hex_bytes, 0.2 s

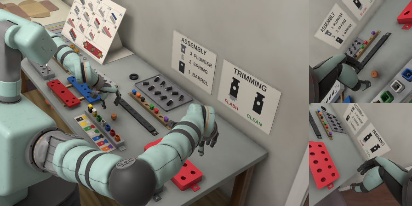R 172 741 780, 0 100 0, 56 0 83, 37, tips 13 14 105, 18 65 105, 3 64 106. L -154 860 1142, -3 100 4, -84 0 -55, 38, tips 12 -14 104, 18 -64 105, 4 -65 105. Base. Camera 934, 2 60 80, 100 -3 0

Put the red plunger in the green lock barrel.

80080080080080080088D8008008008008008008008008008FD5EF7FA7F68267C686E800800800800800800800800800800800800
